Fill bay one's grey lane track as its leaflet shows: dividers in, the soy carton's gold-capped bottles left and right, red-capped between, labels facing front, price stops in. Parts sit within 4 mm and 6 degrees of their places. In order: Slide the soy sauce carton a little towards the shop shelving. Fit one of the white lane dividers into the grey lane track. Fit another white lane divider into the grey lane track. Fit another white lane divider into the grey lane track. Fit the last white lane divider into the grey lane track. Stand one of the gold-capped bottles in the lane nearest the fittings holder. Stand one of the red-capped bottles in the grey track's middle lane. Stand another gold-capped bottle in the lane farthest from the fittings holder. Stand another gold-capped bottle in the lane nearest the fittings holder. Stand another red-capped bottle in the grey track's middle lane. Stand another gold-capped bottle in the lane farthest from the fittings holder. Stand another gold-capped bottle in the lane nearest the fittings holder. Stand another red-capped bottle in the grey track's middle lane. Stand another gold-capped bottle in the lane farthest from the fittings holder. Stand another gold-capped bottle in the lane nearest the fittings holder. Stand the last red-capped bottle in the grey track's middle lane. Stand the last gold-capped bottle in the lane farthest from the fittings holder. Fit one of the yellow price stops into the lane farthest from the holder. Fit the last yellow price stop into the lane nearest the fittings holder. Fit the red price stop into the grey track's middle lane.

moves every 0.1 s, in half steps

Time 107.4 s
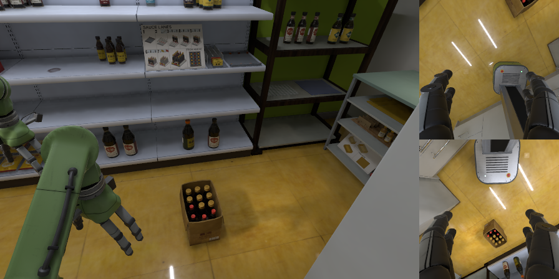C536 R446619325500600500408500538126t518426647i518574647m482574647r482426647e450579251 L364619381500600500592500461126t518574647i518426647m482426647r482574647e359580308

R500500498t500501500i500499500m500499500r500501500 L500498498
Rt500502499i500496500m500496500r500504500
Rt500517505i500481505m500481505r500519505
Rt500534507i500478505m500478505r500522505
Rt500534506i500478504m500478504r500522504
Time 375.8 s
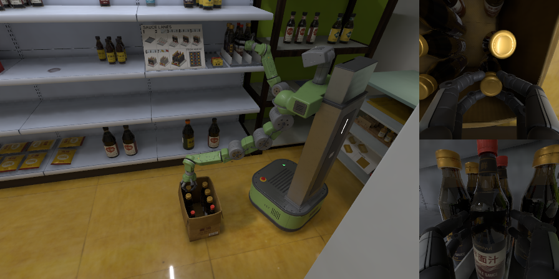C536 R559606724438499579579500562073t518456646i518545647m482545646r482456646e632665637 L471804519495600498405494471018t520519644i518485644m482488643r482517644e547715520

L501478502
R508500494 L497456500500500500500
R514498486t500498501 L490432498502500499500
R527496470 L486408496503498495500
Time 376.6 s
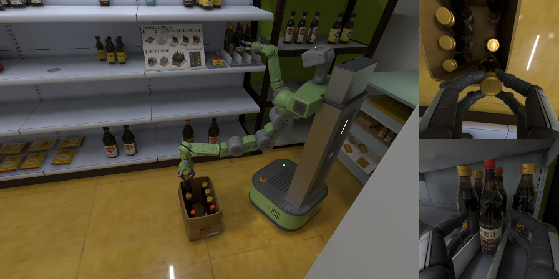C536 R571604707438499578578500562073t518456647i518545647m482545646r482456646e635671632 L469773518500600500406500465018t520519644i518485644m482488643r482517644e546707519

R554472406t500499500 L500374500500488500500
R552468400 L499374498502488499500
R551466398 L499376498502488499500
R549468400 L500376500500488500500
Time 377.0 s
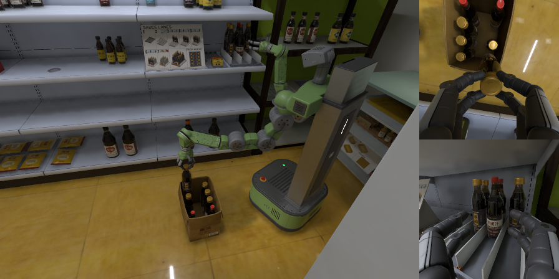C536 R580599689438499578578500562074t518455647i518545647m482545646r482456646e637672623 L468751518499600500409500458018t520519644i518485644m482488643r482517644e546697519

R548472398 L500374500500488500500t498473486i501540472m501535476r501461475
R540492397497498500500e490504454 L506388516500488500500
R524522400497496500500e483528452 L517416546500488500500
R505554412499494498500 L528448578500488497500i501539473m501535476r501461475
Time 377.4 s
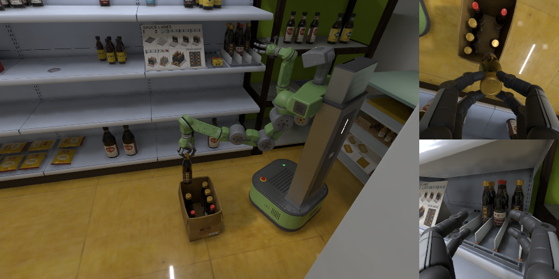C536 R587599665436499577577500564074t518455647i518545647m482545646r482456646e635674613 L470730524499600500414499449018t519519644i518485644m482488643r482517644e546686521

R490578428499492498500 L533474600500488497500
R480590438499490498500 L537486607502488499500i501540472m501535476r501461475
R476594442499490498500 L538492609500488500500
R476596442499490498500 L539492610500490500500i501540472m501535476r501461475
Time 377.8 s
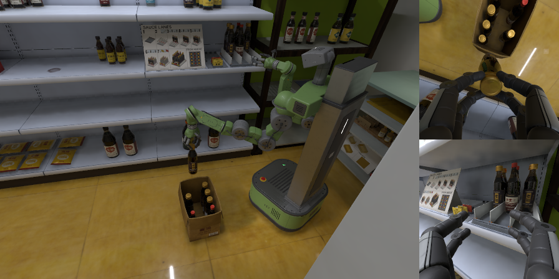C536 R583616653432500573573500568074t518455647i518545647m482545646r482456646e638692602 L477729544500600500418499443018t519519644i518485644m482488643r482517644e551684530

R474596444497492500500 L538492612502490499500i501540472m501535477r501461475
R474596444498492501500 L538492609503490500500i501540473m501535477r501461476
R473596442500490500500 L538492609501490502500i501540472m501535477r501461475
R474596444500490500500 L538492609500488500500i501540472m501535477r501461475
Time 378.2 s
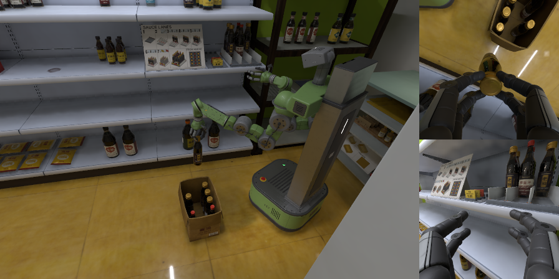C536 R577636641427500569569500573074t518455647i518545647m482545646r482456646e647709592 L485729568499600500423499437018t519519644i518485644m482488643r482517644e555682540

R473596445500490500500 L538490609502488499500i501540472m501535476r501461475
R471598446500490500500 L537492607502490499500i501540472m501535476r501461475
R469598447500490500500 L538494609501490502500i501540472m501535476r501461475
R466596453500490500500 L538492609501490502500i501540472m502535476r502461475
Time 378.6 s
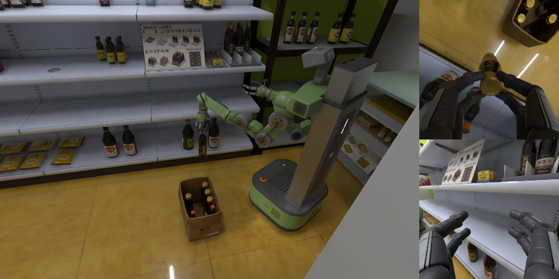C536 R570657629423500563563500577074t518455647i518545647m482545646r482456646e659723585 L492729591500600499428500430018t519519644i518485644m482488643r482517644e557679550

R463596455500492500500 L540492607501490502500i501540472m502535476r502461475
R461596459500492500500 L536492600503490500500i502540472m502535476r502461475
R458598462500490500500 L531492588503490500500i502540472m502535476r502461475
R454596466500490500500 L525490568i502540472m502535476r502461475
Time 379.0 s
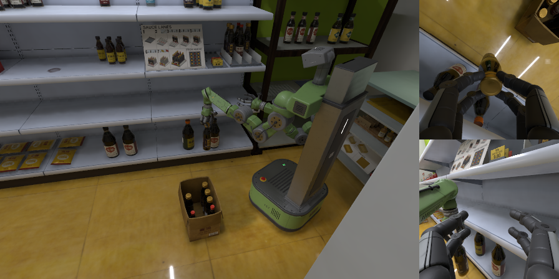C536 R560681619419500558558500581074t518455647i518545647m482545646r482456646e669730583 L500729614500600500434500425018t519519644i518485644m482488643r482517644e557675561

R452596467500490500500 L516490544501496502500i502540472m502535477r502461475
R450596471500492500500e510508500 L509492524i502540472m502535477r502461475e494538521
R448596475500492500500 Li502540472m502535477r502461475
R445596478500490500500 L502494499500500500500i502540472m502535477r502461475
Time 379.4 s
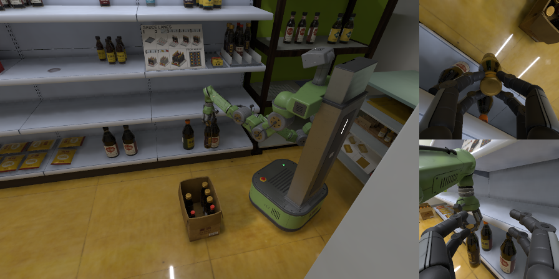C536 R550699614416500554554500584074t518455647i518545647m482545646r482456646e672733583 L502729619500600500435500424018t519519644i518485644m482488643r482517644e557680566

R445594478500490500500 Li502540472m502535477r502461475
R447594479500492500500 Li502540472m502535477r502461475
R447594479500492500500 Li502540472m502535477r502461475
R443592482500492500500 Li502540472m502535477r502461475
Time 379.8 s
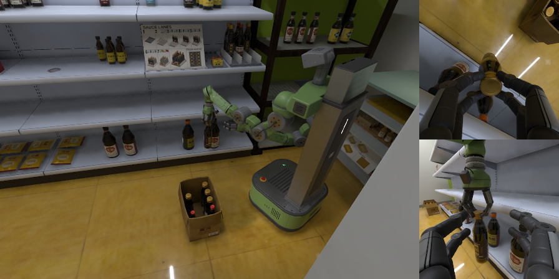C536 R536723609412500548548500588074t518455647i518545647m482545646r482456646e668736583 L502729619500600500435500424018t519519644i518485644m482488644r482517644e557680566

R440592484500492500500 Li502540472m502535477r502461475
R440580493500494500500 Li502540472m502535477r502461475
R438564507500496500500 L503492500i502540472m502535477r502461475
R449542516 Li502540472m502535477r502461475
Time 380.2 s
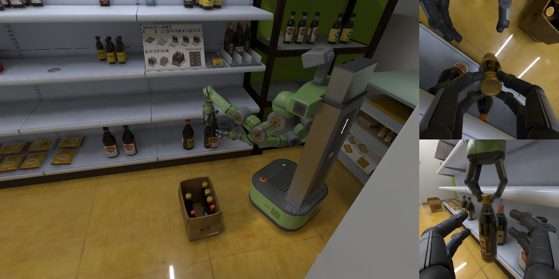C536 R522739608411500545545500589074t518455647i518545647m482545646r482456646e657736582 L502729619500600500435500424018t519519644i518485644m482488644r482517644e557680566

R466522515 Li502540472m502535477r502461475
R482508510 Li502540472m502534477r502461475
R494500505 Li502540472m502534477r502461475
Li502540472m502534477r502461475
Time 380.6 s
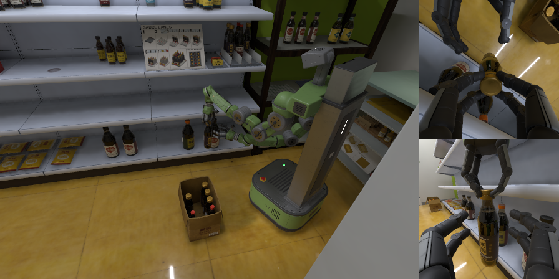C536 R519741610411500545545500589074t518455647i518545647m482545646r482456646e652735583 L502729619500600500435500424018t519519644i518485644m482488644r482517644e557680566

R501496502500498500500 Li502540472m502534477r502461475
Li502540472m502534477r502461475
Li502540472m502534477r502461475
Li502540472m502534477r502461475
Li502540472m503534477r502461475
Li502540472m503534477r503461475
Li502540471m503534477r503461475
Li502540471m503534477r503461475
R500496500 Lt498473486i502540471m503534477r503461475
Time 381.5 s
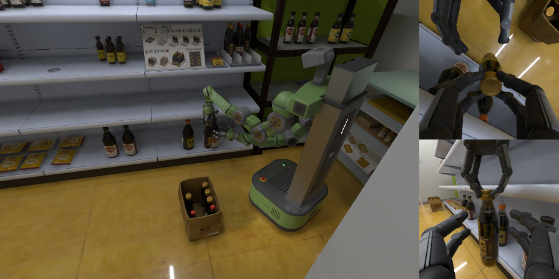C536 R519741610410500544544500590074t518455647i518545647m482545646r482456646e652735583 L502729619500600500435500424018t519519644i518485644m482488644r482517644e557680566

Li503540471m503534477r503461475
Li503540471m503534477r503461475
Li503540471m503534477r503461475
Li503540471m503534477r503461475
Li503540471m503534477r503461475
L502490499500494500500i503540471m503534477r503461475
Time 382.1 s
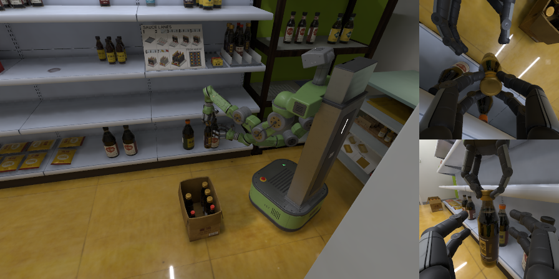C536 R518741610410500544544500590074t518455647i518545647m482545646r482456646e652735583 L502729619500600500436500424018t519519644i518485644m482488644r482517644e557680566

L502492499500488500500i503540471m503534477r503461475
L502492499500476500500i503540471m503534477r503461475
Re498498501 L503492500498466501500i503540471m503534477r503461475e498506504
L503490500498462501500i503540471m503534477r503461475e498504504
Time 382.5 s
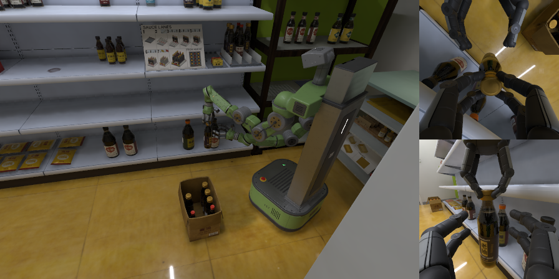C536 R518741610410500544544500590074t518455647i518545647m482545646r482456646e652735583 L502729619500600500452500412018t519519644i518485644m482488644r482517644e556680566

L503492500500462500500i503540471m503534477r503461475
L502492499500470500500i503540471m503534477r503461475
L502492499501482502500i503540471m503534477r503461475
Li503540471m503534477r503461475
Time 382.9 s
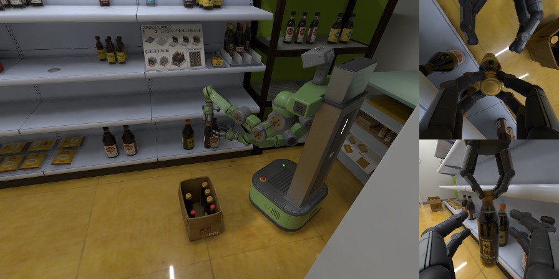C536 R518741610410500544544500590074t518455647i518545647m482545646r482456646e652734583 L502729619500600500469500405018t519519644i518485644m482488644r482517644e557679566

L503492500500498500500i503540471m503534477r503461475
Li503540471m503534477r503461475
Li503540471m503534477r503461475
Li503540471m503534477r503461475
Li503540471m503534477r503461475
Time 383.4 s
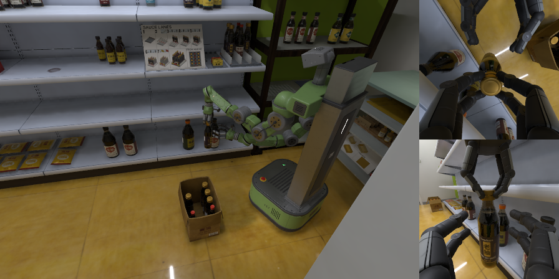C536 R518741610410500544544500590074t518455647i518545647m482545646r482456646e652734583 L502729619500600500469500405018t519519644i518485644m482488644r482517644e556679566

Li503540471m503534477r503461475
Li503540471m503534477r503461475
R500496500t500503500i500497500m500497500r500503500 Li503540471m503534477r503461475
R493496504t500505500i500495500m500495500r500505500 L502490499500502500500i503540471m503534477r503461474
R484494508t500505500i500495500m500495500r500505500 L502490499500504500500i503540471m503534477r503461474
R466494515t500505500i500495500m500495500r500505500 Li503540471m503534477r503461474
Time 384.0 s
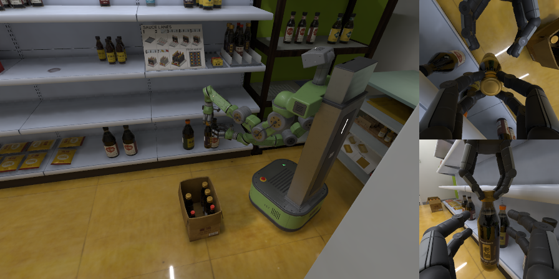C536 R516741612410500544544500590065t518460647i518540647m482540646r482460646e650734583 L502729619500600500468500405018t519519644i518485644m482488644r482517644e556679566

R453492521498502501500t500501500i500498500m500498500r500502500 Li503540471m503534477r503461475
R451492522t500510499i500485498m500485498r500515498 Li503540471m504534477r503461474
R455496521500500500500t500502500i500498500m500498500r500502500 Li503540471m504534477r503461474
R466496515t500509499i500488499m500488499r500511499 Li503540471m504534477r504461474
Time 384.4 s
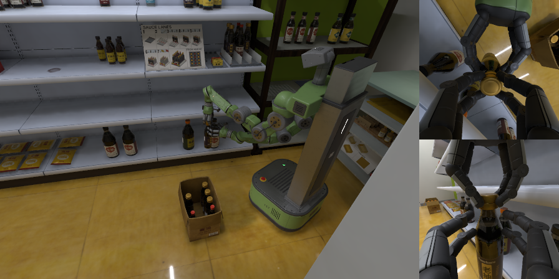C536 R506740616411500545545500589049t518466646i518532646m482532646r482469645e639729585 L501729619500600500468500405018t519519644i518485644m482488644r482517644e556679566

R478496511t500497500i500505501m500505501r500495501 Li503540471m504534477r504461474
R489498506m500504501r500496501 L504492499i503540471m504534477r504461474
Rr500495501 Li503540471m504534477r504461475
Rr500498500 Li503540472m504534477r504461474
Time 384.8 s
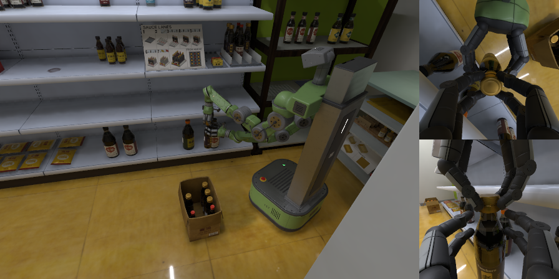C536 R503740618411500545545500589056t518464646i518535647m482537647r482463647e635727585 L502729619500600500468500405018t519519644i518485644m482488644r482517644e557679566

Lt498473486i503540471m504534477r504461474
Rm500499500r500501500 Li504540471m504534477r504461474
Rt500505501i500495500m500495500r500505500 Li504540471m504534477r504461474
Rt500510501i500489500m500489500r500510500 Li504540472m504534477r504461474
Rt500512500i500488500m500487500r500512500 Li504540472m504534477r504461474
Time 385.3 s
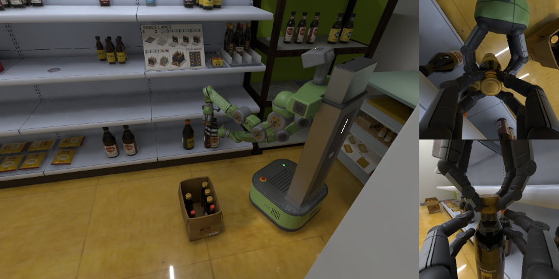C536 R503740618411500545545500589048t518468647i518532647m482534647r482466647e635727585 L502729619500600500468500405018t519519644i518485644m482488644r482517644e556679566

Rt500513500i500487500m500500499r500499500 Li504540471m504534477r504461474
Rt500505499i500496499m500494498r500505499 Li504540471m504534477r504461474
Rt500510496i500484494m500477493r500521494 Li504540471m504534477r504461474
Rt500520490i500470485m500460485r500538486 Li504539472m504534477r504461474
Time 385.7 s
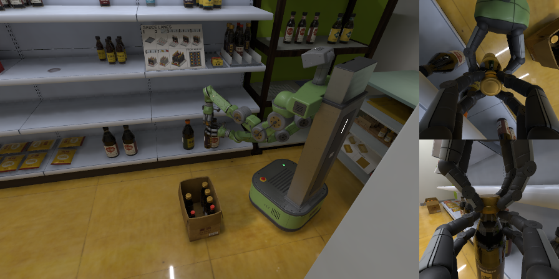C536 R503740617411500545545500589029t518478647i518523647m482534647r482466647e635727585 L502729619500600500468500405018t519519644i518485644m482488644r482517644e556679566

Rt500528486i500461478m500451477r500548478 Li504539472m504534477r504461474
Rt500527486i500462478m500452476r500548477 Li504540471m504534477r504461474
Rt500528485i500460476m500450474r500549475 Li504540471m504534477r504461474
Rt500529484i500459474m500448472r500551473 Li504540471m504534477r504461474
Li504540472m504534477r504461474
Li504540472m504534477r504461474
L502496499t499484493i503525487m503521489r503476488
Lt500499499i500503499m500502499r500497499
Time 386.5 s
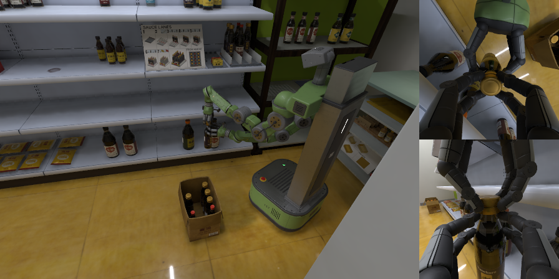C536 R503740618411500545545500589024t518480645i518520645m482531646r482469646e635727585 L502729619500600500468500405018t519520644i518485644m482488644r482517644e557679566

Lt500501500i500499500m500499500r500501500
Lt500501500i500499500m500499500r500501500
Lt500501500i500499500m500499500r500501500
Lt500501500i500499500m500498500r500502500
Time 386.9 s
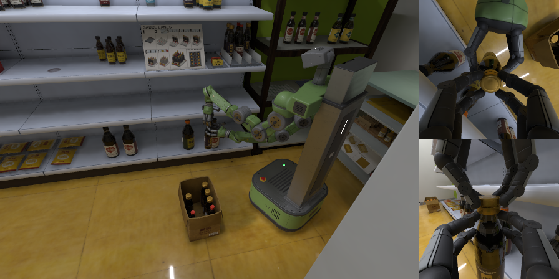C536 R503741618411501545545500589024t518480645i518520645m482531646r482469646e635727585 L502729619500600500468500405025t520523645i518481645m482486644r482519645e557679566

Lt499502499i500499499m500497499r500503499
Lm500498500r500502500
Lm500499500
hold
L503494500
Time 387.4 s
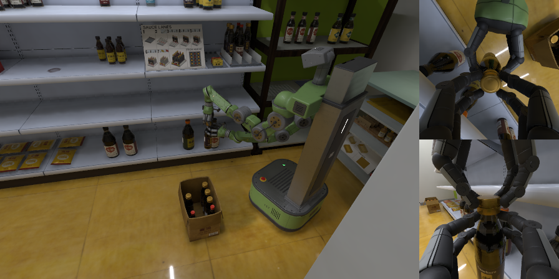C536 R503741618411501545545500589024t518480645i518520645m482531646r482469646e635727585 L502729619500600500468500405029t519525644i518480644m482483644r482522645e556679566

L503484500
L503470500e495492504
L502452499t501499501e494484505
R506492498 L503450497m500499500r500501500
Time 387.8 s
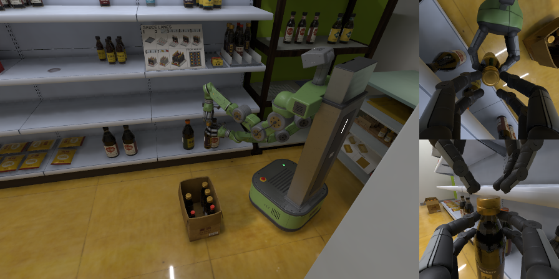C536 R503741618411500545545500589024t518481645i518520645m482531646r482469646e635727585 L501723619500600500468500405029t519525644i518480644m482483644r482522645e556677566

R515490493 L503460497t500500502i500495502m500492502r500503501
R531492484 L501476494t499501501i500494502m500491502r500504501
R551492474 L499488486500498500500t499502501i500494502m500492502r500504501
R568480470 L495498465500496500500i500496501m500495501r500503501
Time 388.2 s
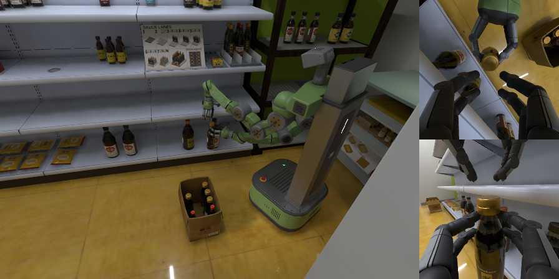C536 R511740613411501545545500589024t518481645i518520645m482531646r482469646e642731584 L501718617500600500468500405035t518526646i518475646m482475646r482525646e556673566

R584462472501502502500t500528485i500459476 L488506442500492500500
R581436485501506502500e573522494 L483508420500490500500t500501501
R565414506501508502500e550510498 L479510403500486500500m500499500
R550398523500510503500e528500503 L475514394500484500500r500501500
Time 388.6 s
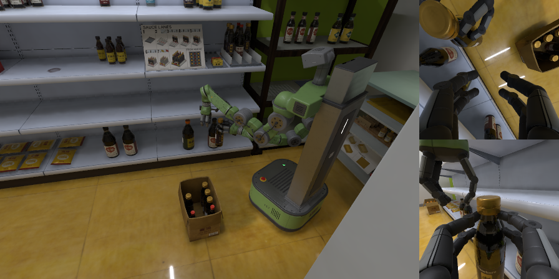C536 R526726612412501548548500588024t518480645i518520645m482531646r482469646e657735583 L497720599500600501477501403038t518527647i518473647m482473646r482527646e557677556

R545396530501512502500e515494503 L474514390498484501500
R544398531501512502500 L474514390497486500500
R545396533501512502500 L475514391499486498500
R545396533501510502500 L475516391500484500500
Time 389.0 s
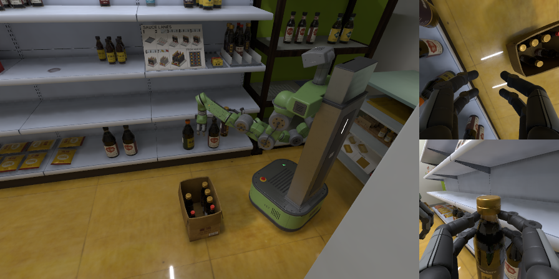C536 R534708618416501554554500584024t518481645i518520645m482531646r482469646e660733583 L491723579500600501486501401038t518527647i518473647m482473646r482527646e557681544

R545396530501510502500 L476522393498484501500
R545396530501512502500 L477530394497484500500
R545396533501512502500 L477536397497484500500
R545398533501512502500 L477546400498486501500
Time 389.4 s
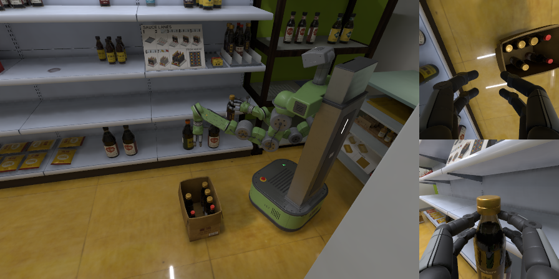C536 R544687625420500560560500580024t518481645i518520645m482531646r482469646e658730584 L486730556500600500498500400038t518527647i518473647m482473646r482528646e557686534

R545398530501512502500 L478554404498486501500
R545398530500512500500 L479562409498486501500
R545398530498512501500 L481568414500486500500
R545398530500512503500 L482574419500486500500
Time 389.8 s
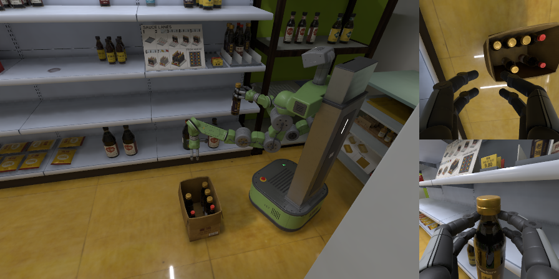C536 R553667632425501567567500575024t518481645i518520645m482531646r482469646e652723585 L481743536501600500508500400038t518527647i518473647m482473646r482528646e556695526

R545398530501514502500 L482578424500486503500
R545398530501514502500e448454509 L484582427498488504500
R545398530500512500500e446448513 L483582429497488503500
R545400530500512500500e447444515 L483582429498488501500e491520486
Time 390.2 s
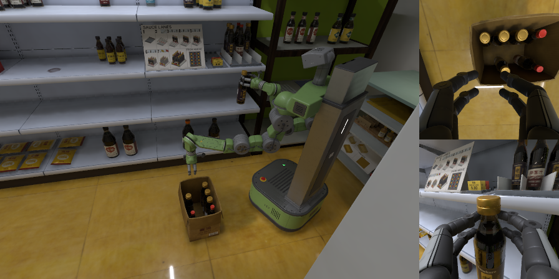C536 R563646638432500573573500568024t518481645i518520645m482531646r482469646e642714588 L477761520501600500518500402038t518527647i518473647m482473646r482528646e553703520

R547398529501514502500 L483582429500488503500
R546400527501514502500 L485578432500488503500
R545400530500514500500e475458508 L487570441500490503500e482534476
R545398530500512500500e461420519 L487554453498492504500
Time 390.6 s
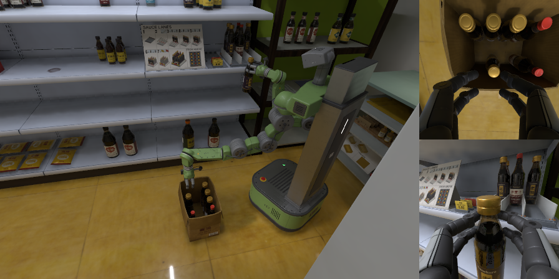C536 R572626645439499580580500561024t518481645i518520645m482531646r482469646e633699591 L473778506501600500526500403038t518527647i518473647m482473646r482528646e549707514

R547398529498512501500e461416522 L491536471498494504500
R550394529500514503500e465414521 L494516484e496500495
R547400529501512502500 L499504493e497506497
R545400530500512500500 L502500499
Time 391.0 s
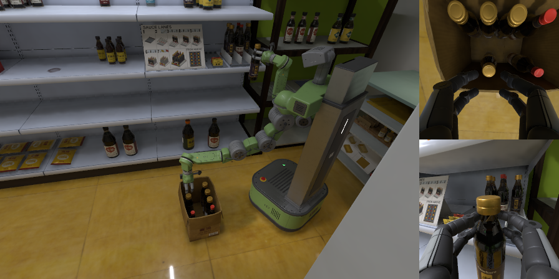C536 R583602653448500585585501552024t518481645i518520645m482531646r482469646e626681596 L472784501500600500529500404038t518527647i518473647m482473646r482528646e548708512

R545402530500512500500
R545410533501512502500
R542426538t501528486m499448471r499550472
R535448539501504502500
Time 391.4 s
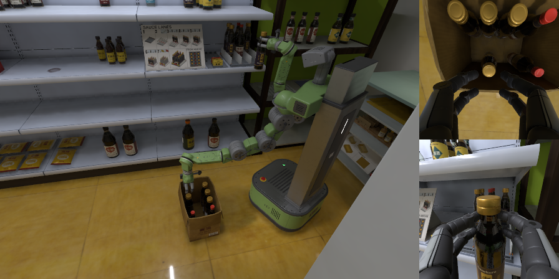C536 R590587660454500589589501546024t518481645i518520645m482531646r482469646e624663602 L472784501500600500529500404038t518527647i518473647m482473646r482528646e548709512

R525470531
R515486518
R508492506
hold
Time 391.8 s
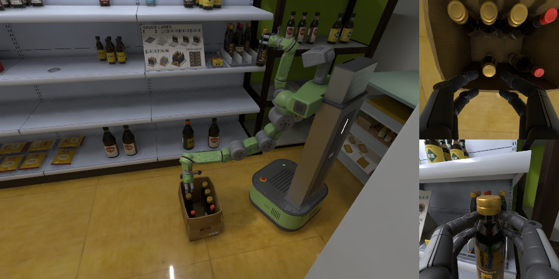C536 R593583665454500589589501546024t519481645i518520645m482531646r482469646e626659607 L472784501500600500529500404038t518527647i518473647m482473646r482528646e548709512

hold
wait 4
L500498500
R506498498
hold
